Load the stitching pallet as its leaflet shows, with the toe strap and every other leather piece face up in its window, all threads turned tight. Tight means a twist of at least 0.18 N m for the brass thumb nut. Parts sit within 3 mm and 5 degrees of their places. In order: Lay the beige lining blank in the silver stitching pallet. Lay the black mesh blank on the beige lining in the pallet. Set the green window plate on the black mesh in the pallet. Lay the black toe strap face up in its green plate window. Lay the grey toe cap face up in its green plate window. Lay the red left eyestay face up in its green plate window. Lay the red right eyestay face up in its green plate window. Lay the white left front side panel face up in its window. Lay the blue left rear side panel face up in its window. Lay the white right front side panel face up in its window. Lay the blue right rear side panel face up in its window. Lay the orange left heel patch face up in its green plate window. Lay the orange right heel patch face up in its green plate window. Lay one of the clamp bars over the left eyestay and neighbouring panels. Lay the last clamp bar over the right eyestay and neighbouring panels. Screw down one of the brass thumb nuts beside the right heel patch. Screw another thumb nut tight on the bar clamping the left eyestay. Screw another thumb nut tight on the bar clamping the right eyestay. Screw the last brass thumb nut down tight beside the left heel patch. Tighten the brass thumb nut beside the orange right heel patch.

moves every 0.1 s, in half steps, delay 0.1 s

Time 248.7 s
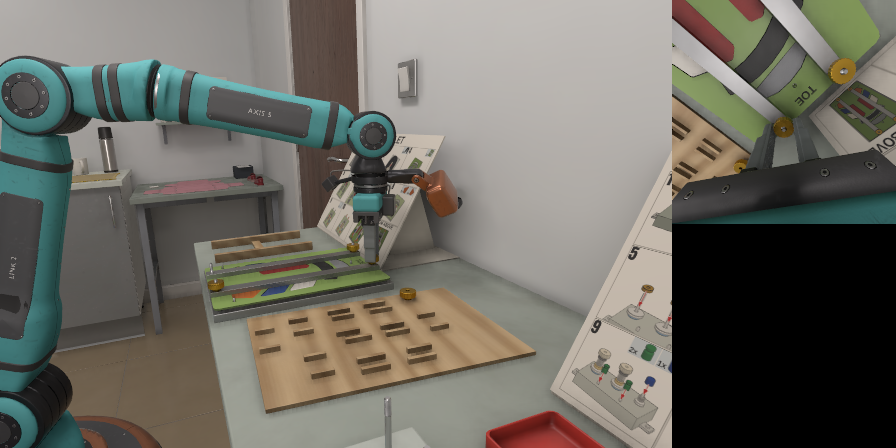C514 R514568449500600501534500594026

R497496500498646501500
R497496500498646501500
R497496500498646501500
R497496500498646501500
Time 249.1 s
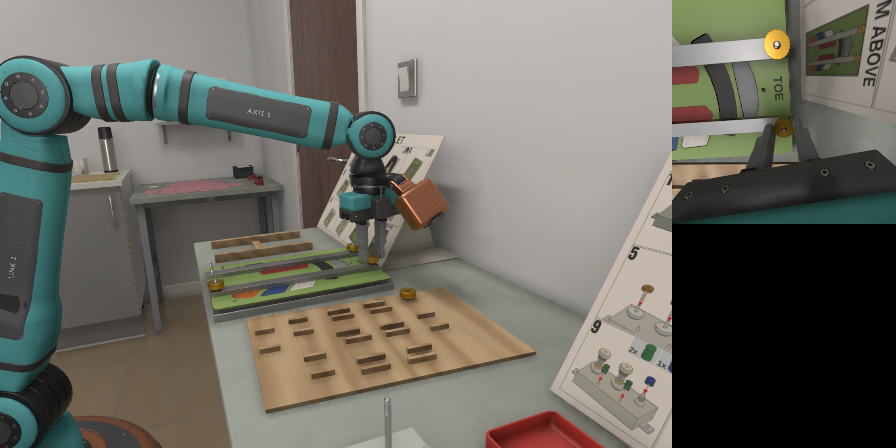C514 R514568449500600501592500539026

R497496500498646501500
R497496500498646501500
R497496500500644500500
R497496500500644500500
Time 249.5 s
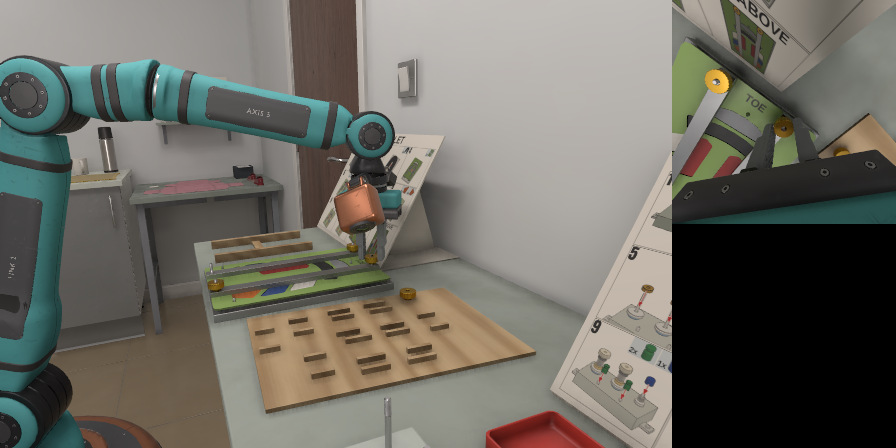C514 R514568449500600500591500459026

R497496500500638500500
R497496500501600502500
R497496500501556502500
hold
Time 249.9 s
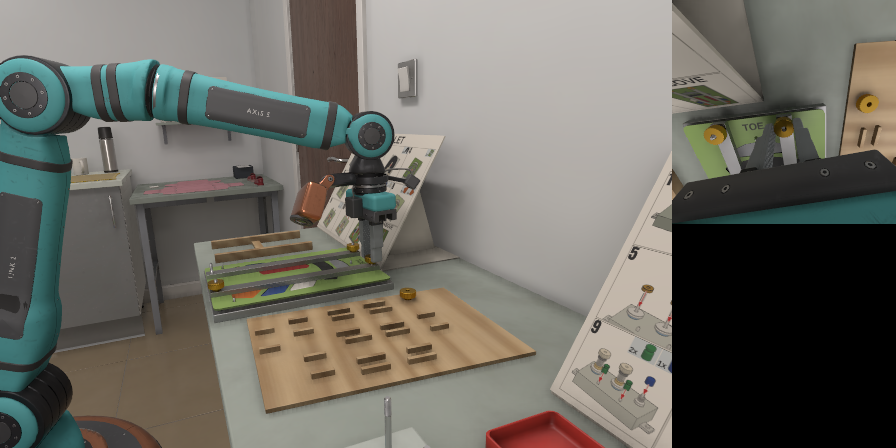C514 R514568449500600500537500407026

hold
hold
hold
R497496500500454500510
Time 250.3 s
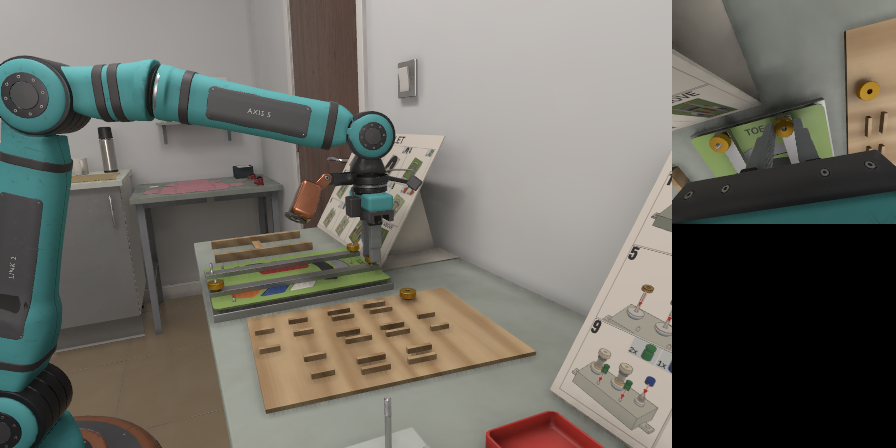C514 R514568449500600500529500404026

R497496500500408500506
R497496500500372500500
R498498501499358498500
R498498501499356498500
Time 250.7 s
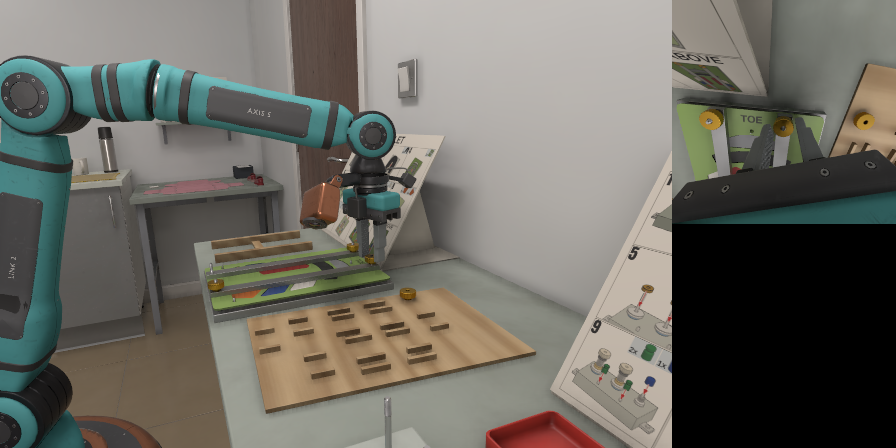C514 R514568449500600500570501429032

R498498501500354497500
R497496500500354500500
R497496500500354500500
R497496500500354500500
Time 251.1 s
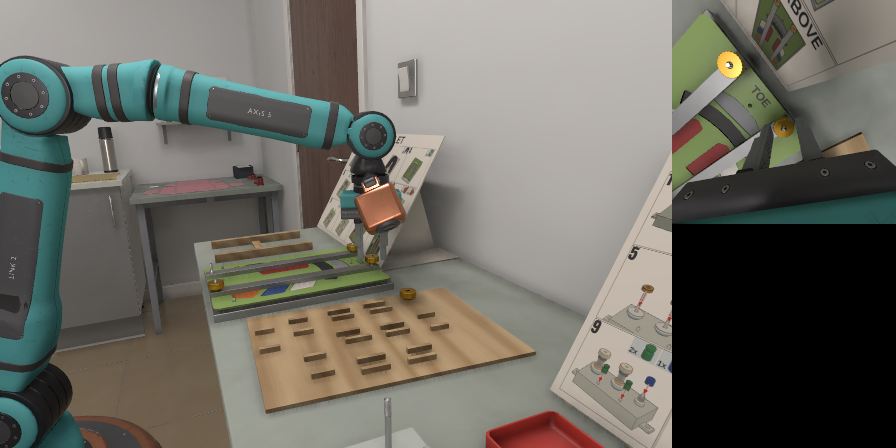C514 R514568449499600500600501504032

R497498500502354499500
R497496500502354499500
R497496500502356499500
R497496500502356499500
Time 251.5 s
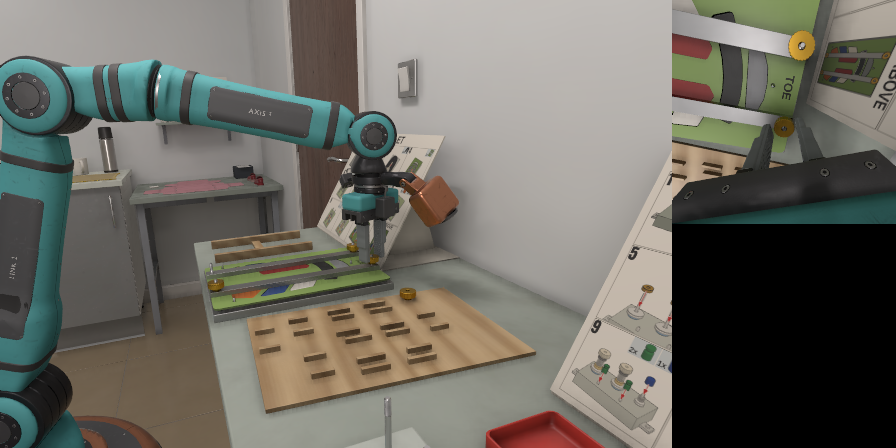C514 R514568449499600500564500576032

R497498500502362499500
R497498500502400499500
hold
R498496501500480500500
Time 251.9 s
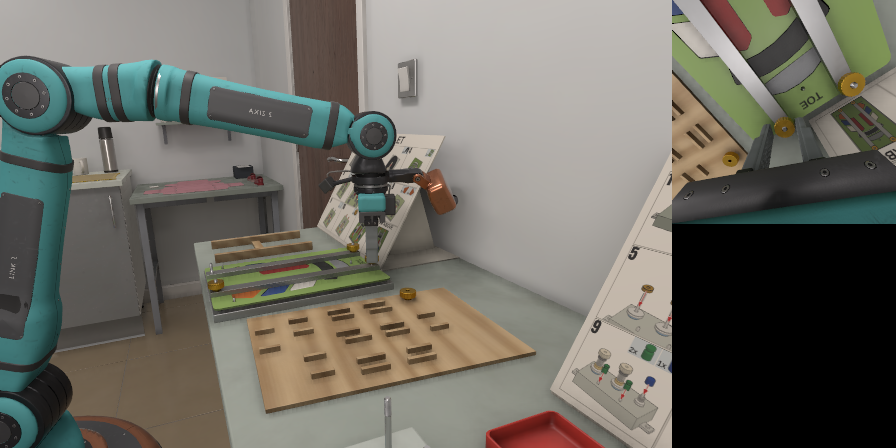C514 R514568449499600500500500600032

hold
hold
hold
R496498501499546498489
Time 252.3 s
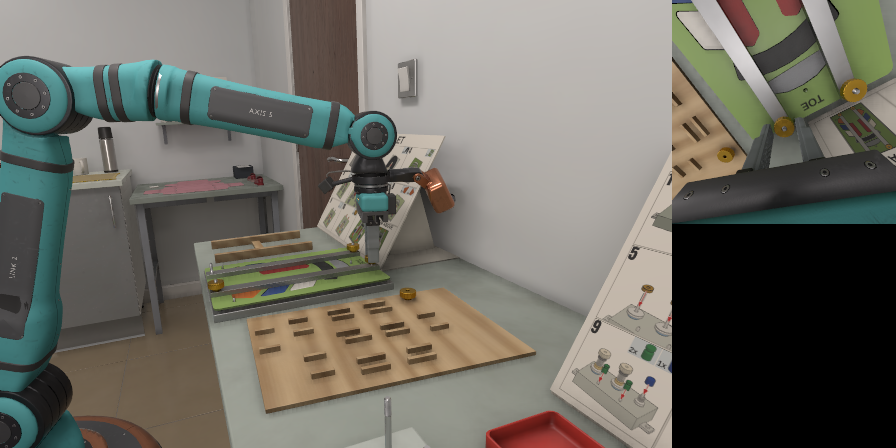C514 R514568449499600500495500600032

R496498501499592498500
R496498501499628498500
R496496501500642500500
R496496501500646500500
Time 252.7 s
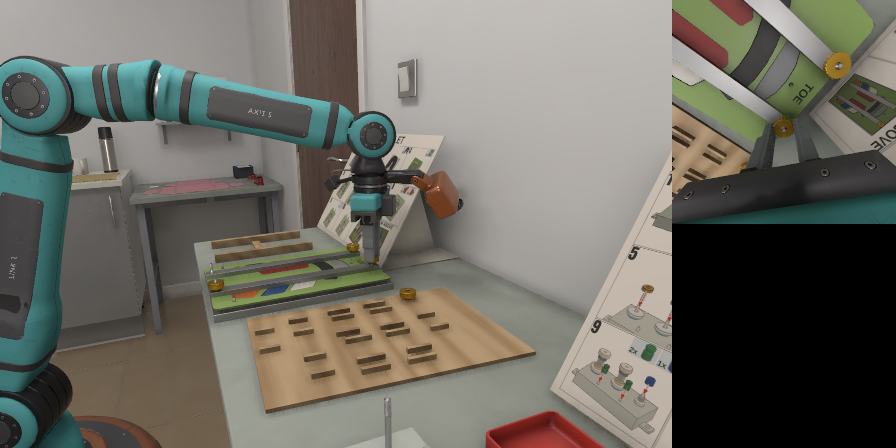C514 R514568449500600500542500591026

R496496501500646500500
R497498500500646500500
R497498500500646500500
R497498500500646500500
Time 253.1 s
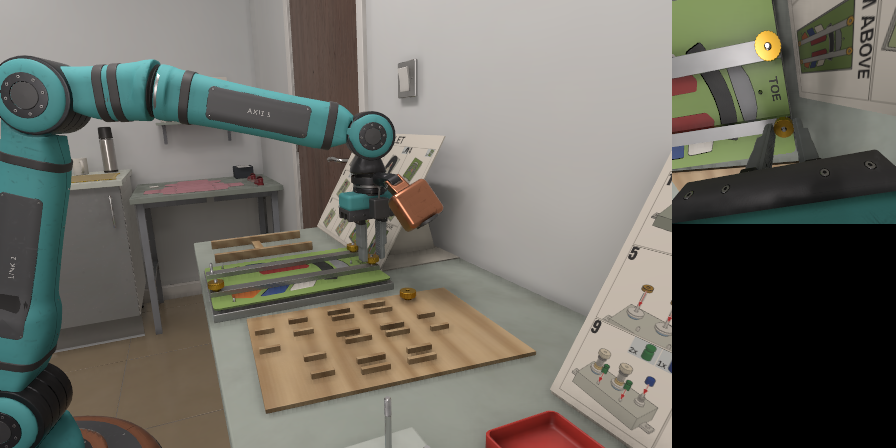C514 R514568449500600501595500530026

R497498500500646500500
R497498500498646501500
R497498500500646500500
R497498500501646502500
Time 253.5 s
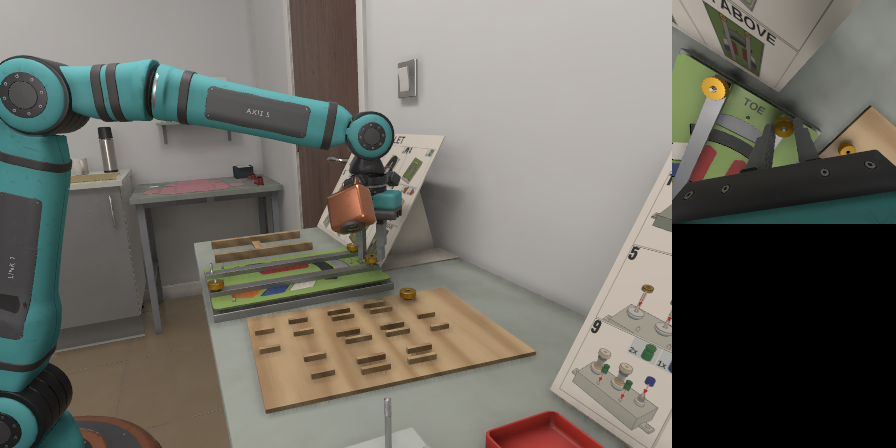C514 R514568449501600500586499450026

R497498500501638502500
R497498500501600502500
hold
R497498500500522500500
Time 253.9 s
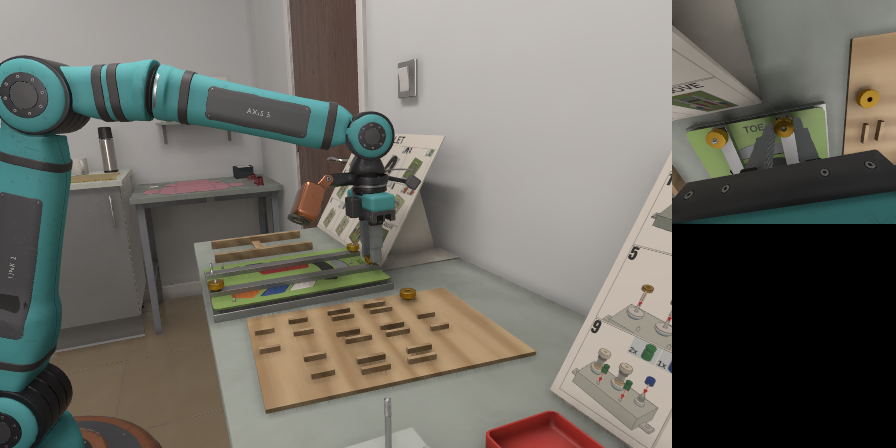C514 R514568449500600500534500406026

hold
R497496500500502500500
hold
R497496500500474500510
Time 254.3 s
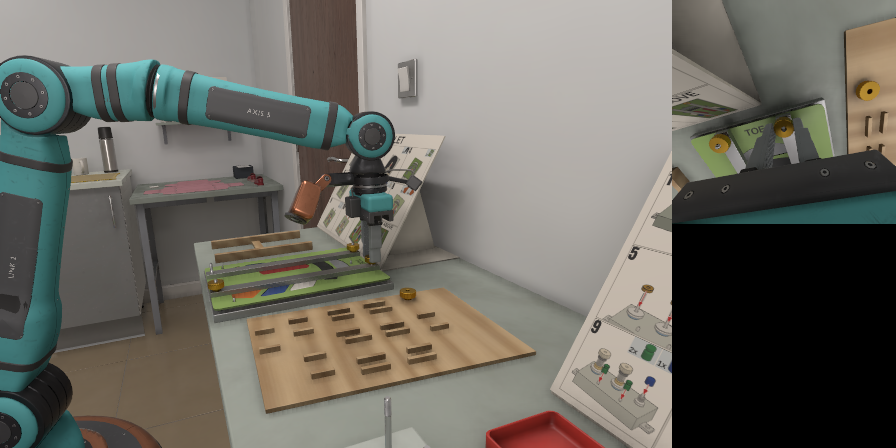C514 R514568449500600500528500404026

R497496500500430500506
R497496500500390500500
R498498501500366500500
R498498501500358500500
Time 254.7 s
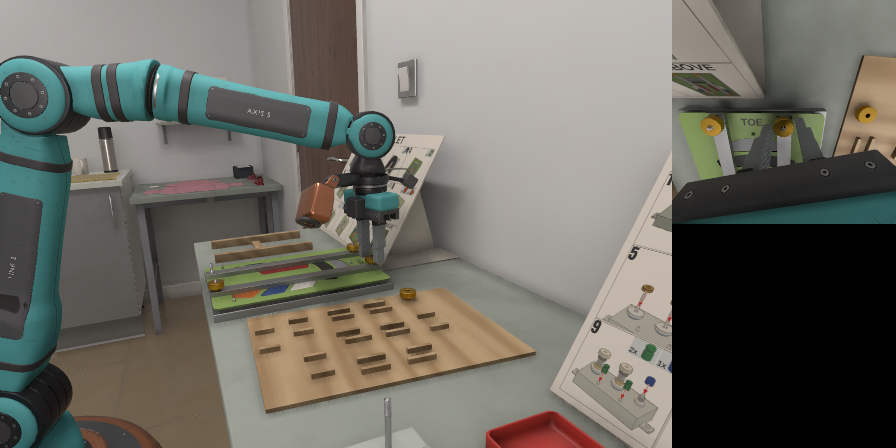C514 R514568449500600500563500422032

R498498501500356500500
R496496501499354498500
R496496501500354497500
R496496501500354497500
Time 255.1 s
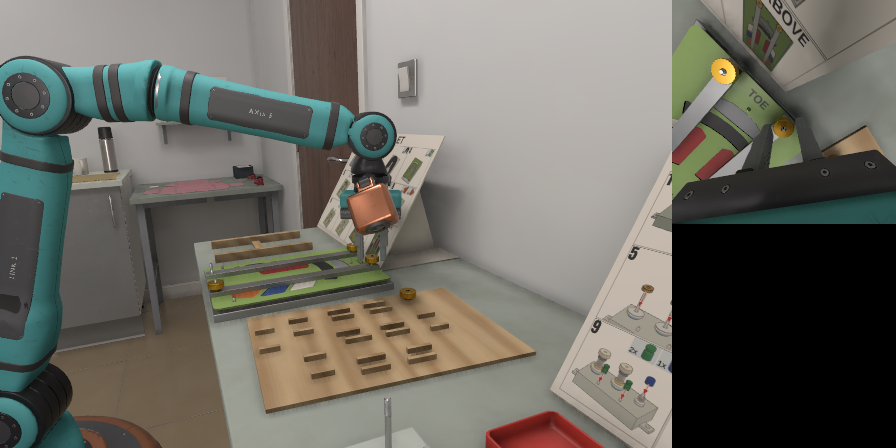C514 R514568449499600500600501493032

R497496500502354499500
R497498500500354500500
R497498500500354500500
R498498501500354500500
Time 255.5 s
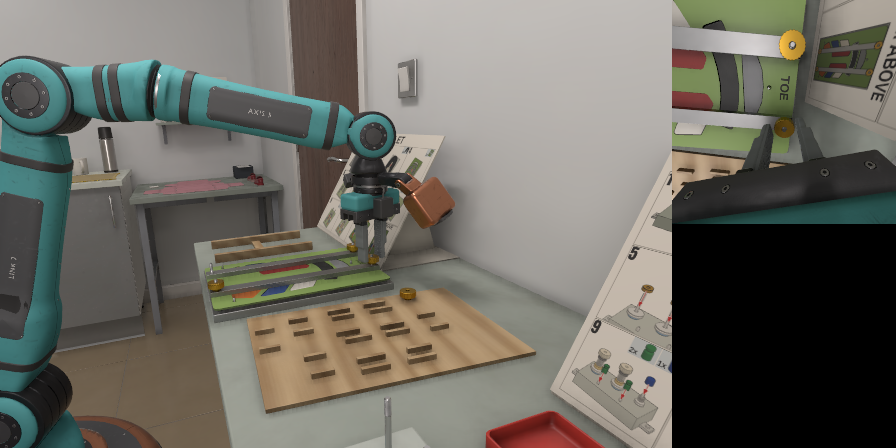C514 R514568449499600500572501569032

R498496501502356499500
R497496500502380499500
R497496500502424499500
hold
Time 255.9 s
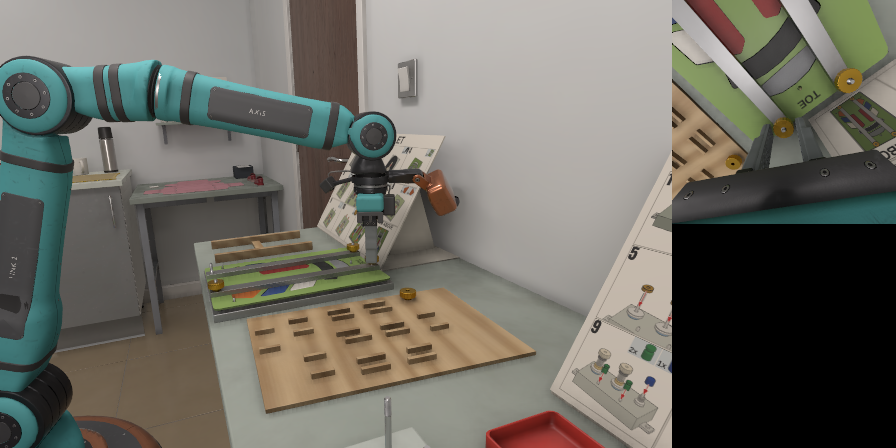C514 R514568449499600500504500600032

hold
hold
hold
R497496500500546500489
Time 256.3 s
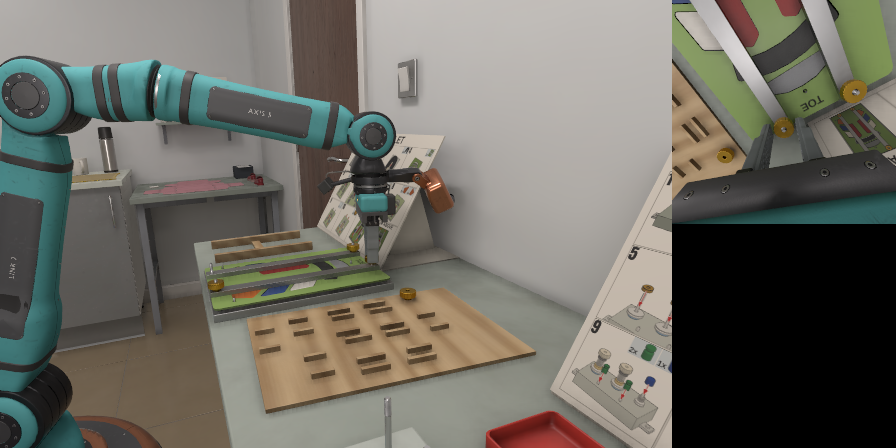C514 R514568449499600500495500600032

R497498500500592500500
R497498500500628500500
R497498500499640498500
R497498500499644498500
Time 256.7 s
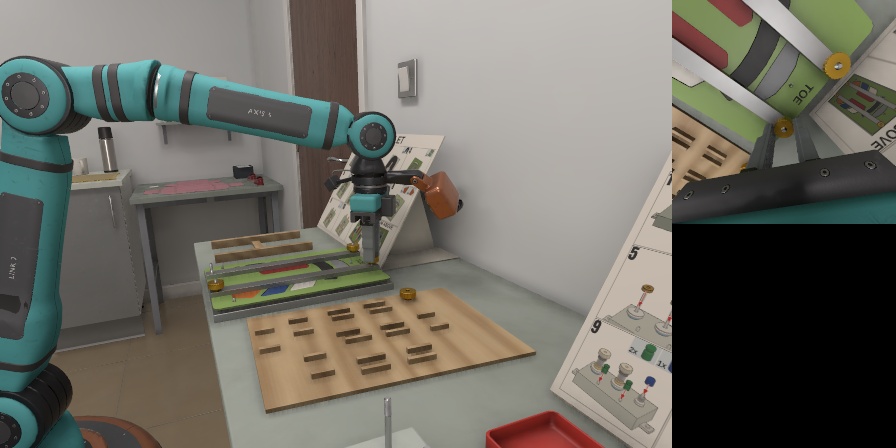C514 R514568449499600501543500590026

R497498500500646500500
R497498500500646500500
R497498500498646501500
R497498500498646501500
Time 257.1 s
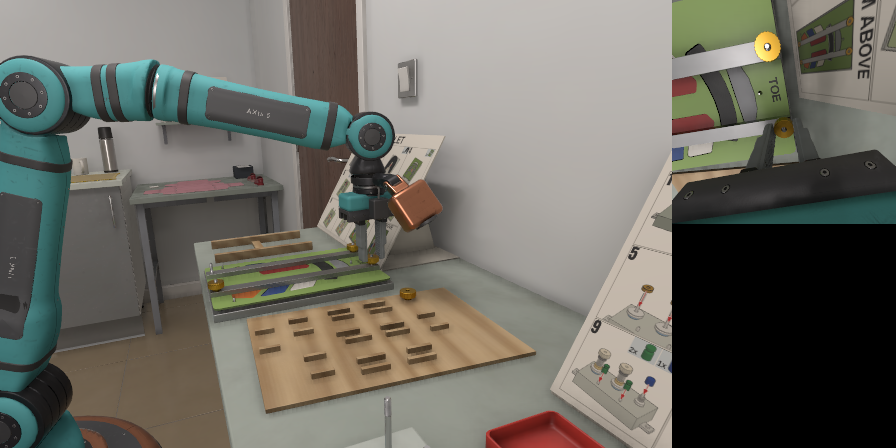C514 R514568449501600501595499530026

R497498500498646501500
R497498500501646502500
R497498500501646502500
R497498500501646502500
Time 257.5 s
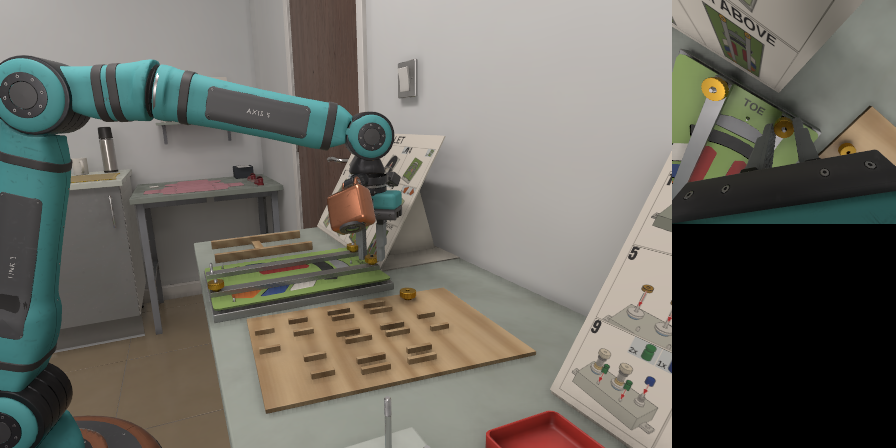C514 R514568449501600500586499450026

R497498500501638502500
R497498500501600502500
hold
hold
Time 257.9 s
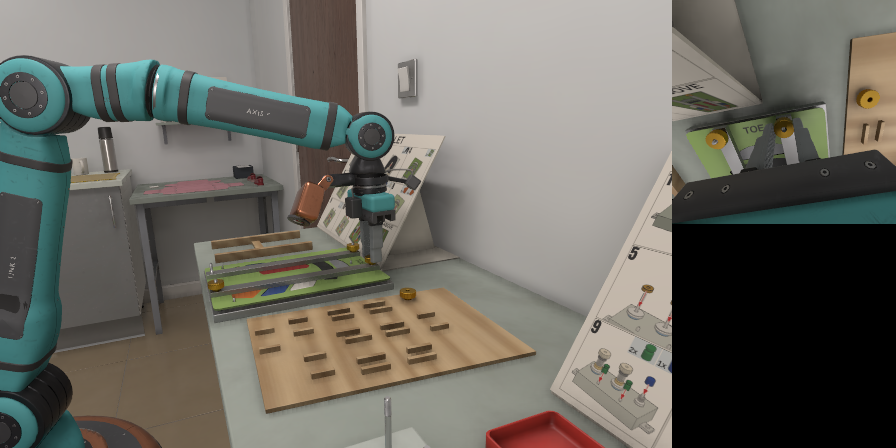C514 R514568449501600500533500406026

hold
hold
hold
R497498500500462500510
R497498500500422500506
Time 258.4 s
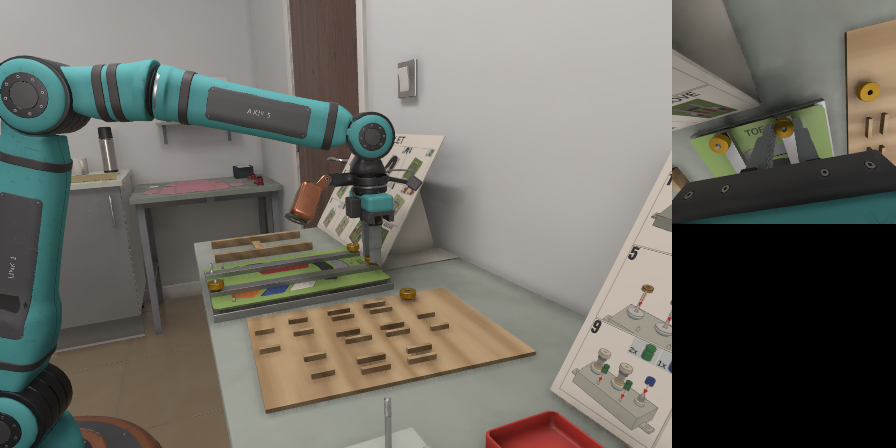C514 R514568449500600500529500404026

R497496500500390500500
R497496500500378500500
R496496501499376498500
R497496500499376498500
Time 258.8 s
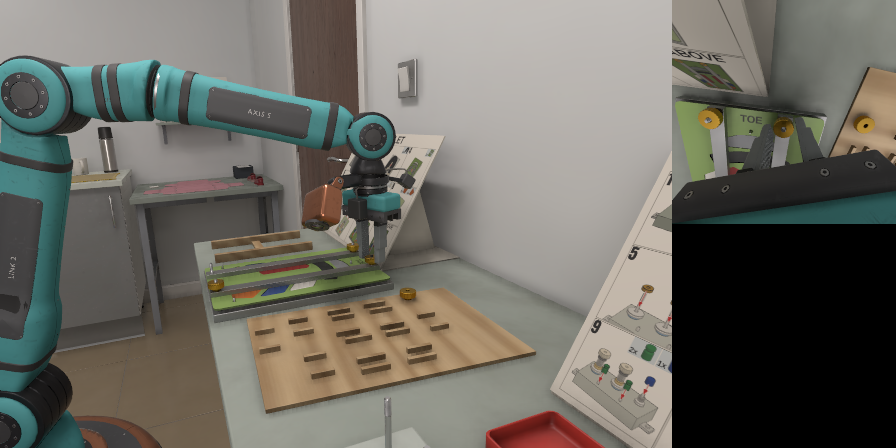C514 R514568449500600501572501430032

R497496503499376498500
R498496501500376500500
R498498501500374500500
R497498500500374500500
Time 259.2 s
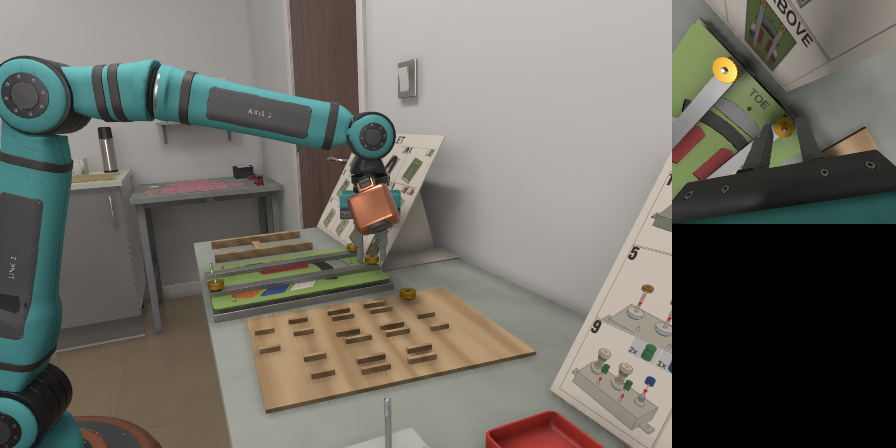C514 R514568449499600500600501494032

R497496500500374497500
R497496500500376497500
R497496500502376499500
R497498500500382500500
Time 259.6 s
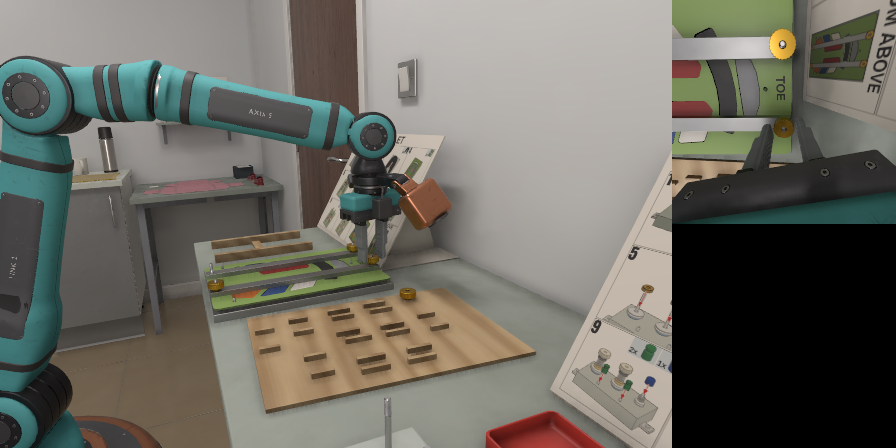C514 R514568449499600500579500561032

R497498500500414500500
hold
hold
hold
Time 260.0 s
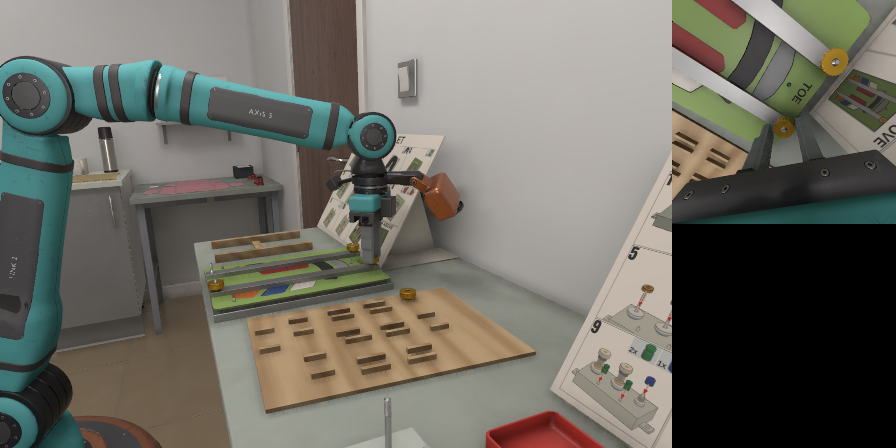C514 R514568449499600500537501593032

hold
hold
R498496501502540499489
R498496501500578500500
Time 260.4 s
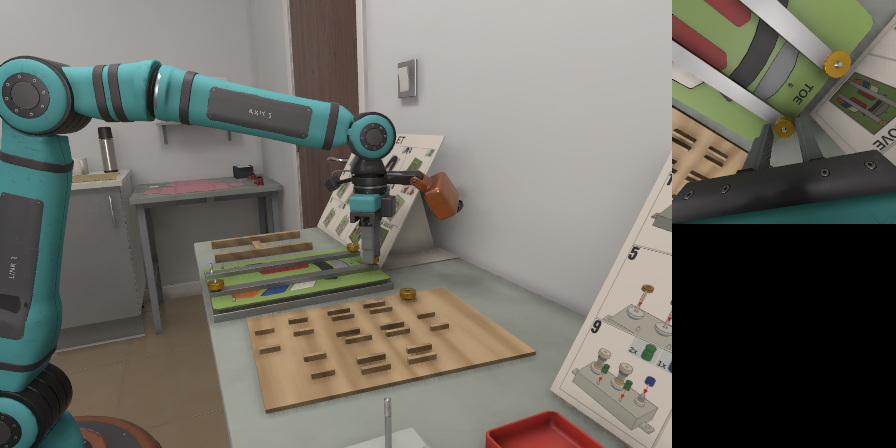C514 R514568449499600500536500593032

R498496501500610500500
R497496500500622500500
R498496501500624500500
R497496500500624500500
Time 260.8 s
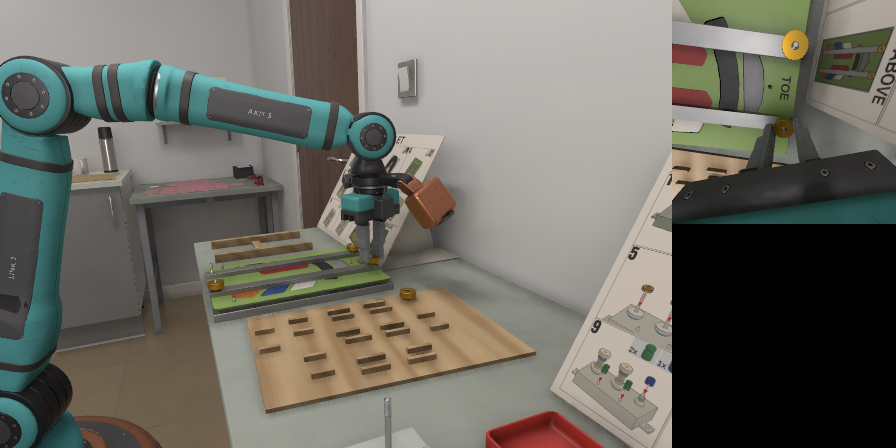C514 R514568449500600501582500557026

R498496501498624501500
R497496500498626501500
R498496501498626501500
R498496501500626500500
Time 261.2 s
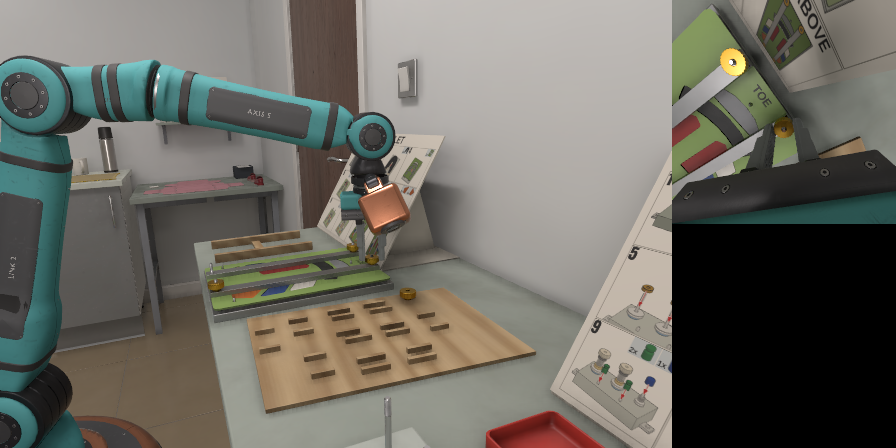C514 R514568449500600501599500490026

R498496501500624500500
R498496501500624500500
R497496500500624500500
R497496500500618500500
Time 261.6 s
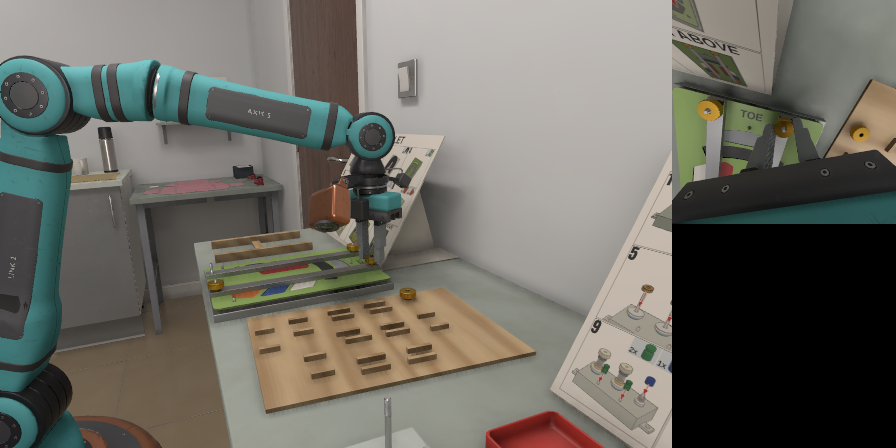C514 R514568449500600500569500427026

R497496500500586500500
R498496501500548500500
hold
hold
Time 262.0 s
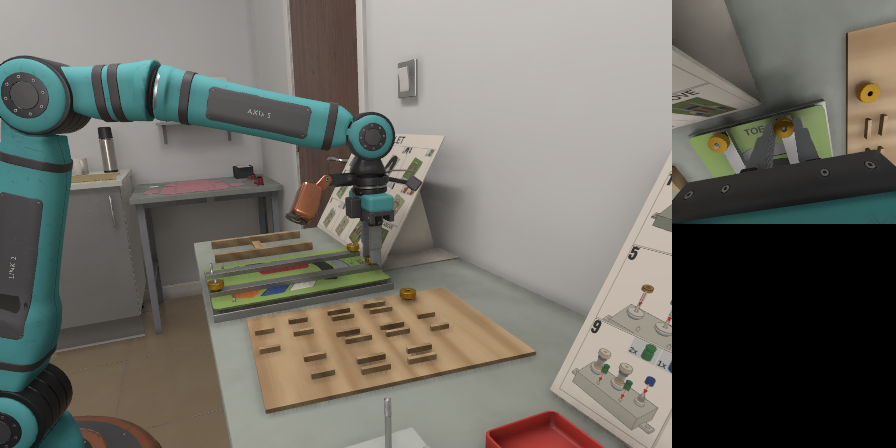C514 R514568449500600500530500404026

hold
hold
R498496501502454499510
R498496501502408499506
R497496500500370500500
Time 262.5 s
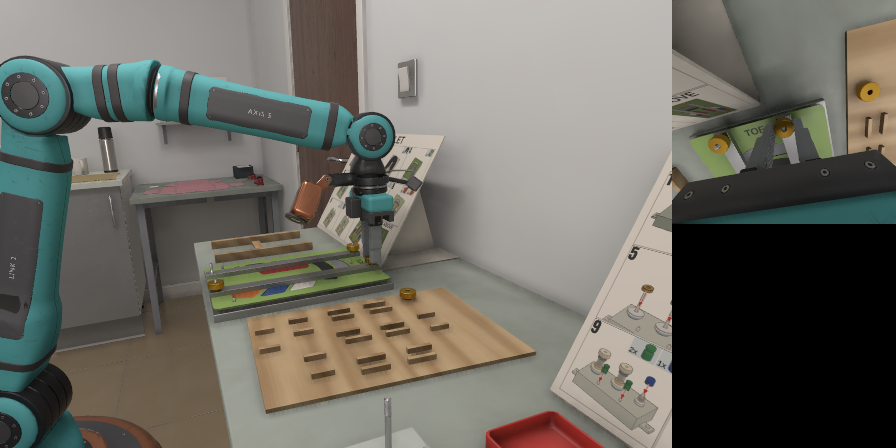C514 R514568449500600500533500406036

R497496500500358500500
R497498500500356500500
R497498500500354500500
R497498500499354498500
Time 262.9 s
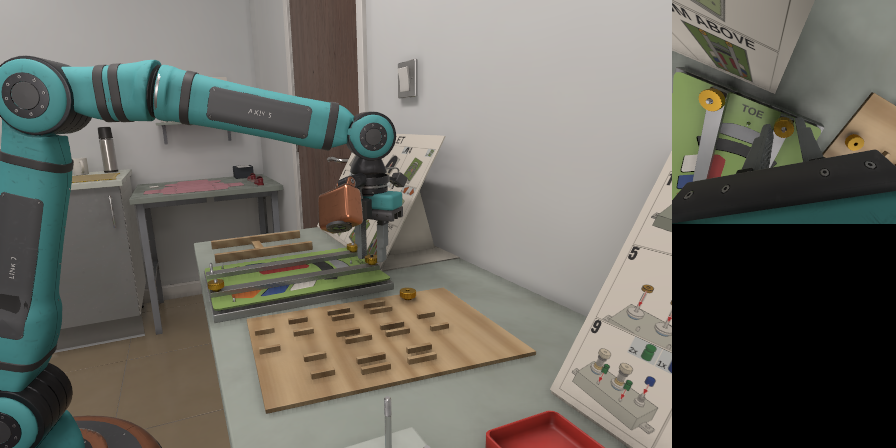C514 R514568449500600501589501454032

R497496500500354497500
R496496501500354497500
R496496501502354499500
R497496500500354500500
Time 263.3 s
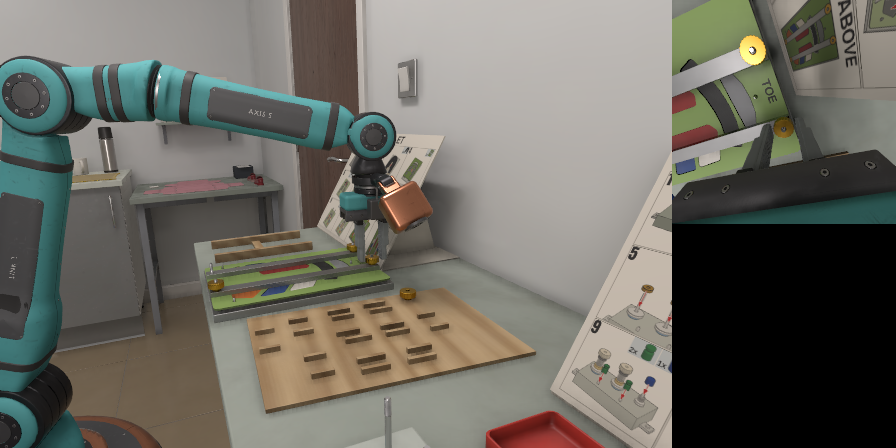C514 R514568449500600500594500534032

R498498501500362500500
R498498501500400500500
hold
R497496500502480499500
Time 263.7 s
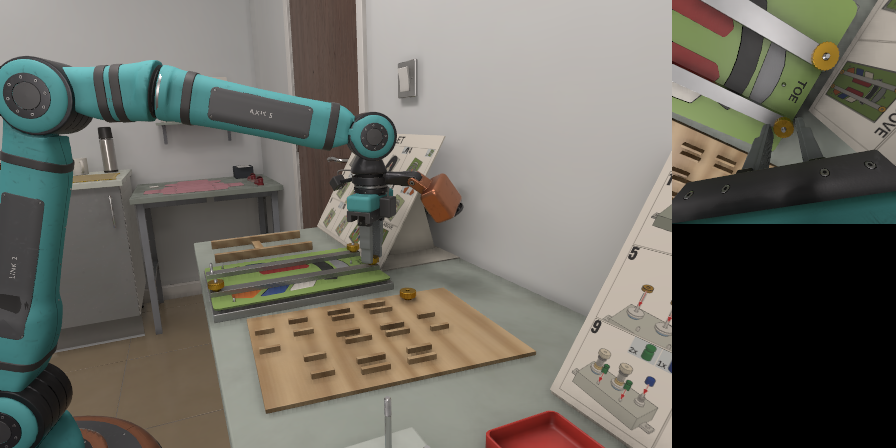C514 R514568449499600500544501590032

hold
hold
hold
R497498500499546498489
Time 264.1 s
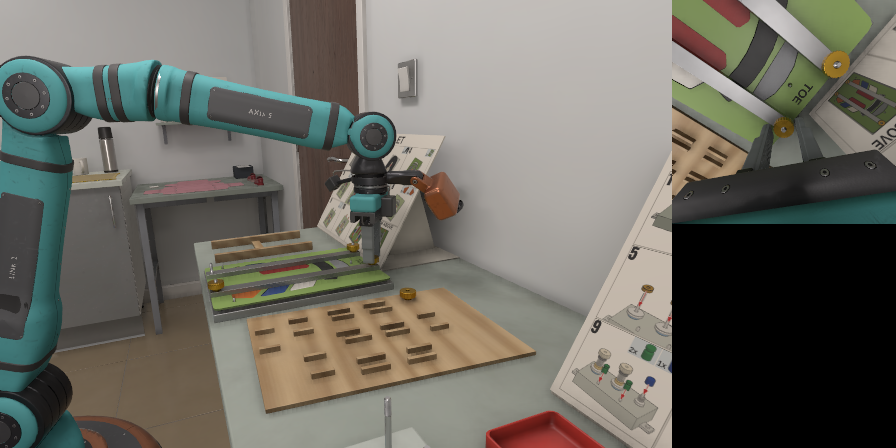C514 R514568449499600500535500594032

R497498500499592498500
R497498500500628500500
R497498500500642500500
R497498500500646500500
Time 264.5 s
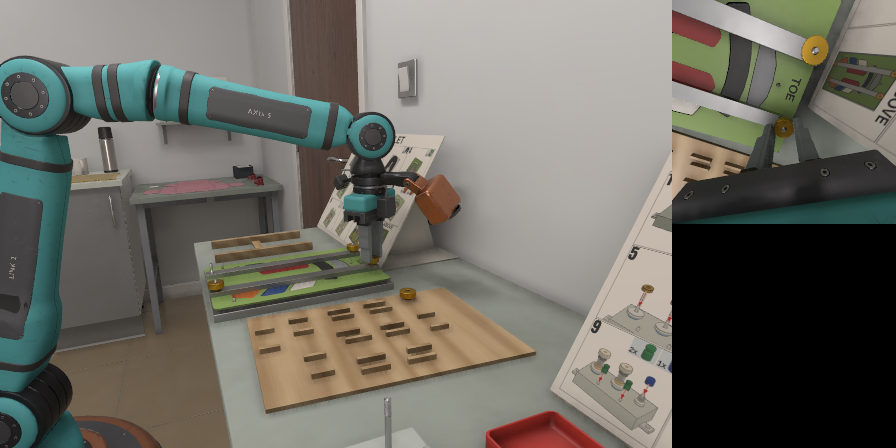C514 R514568449500600500568500573026

R497498500500646500500
R497498500498646501500
R497498500498646501500
R497498500498646501500
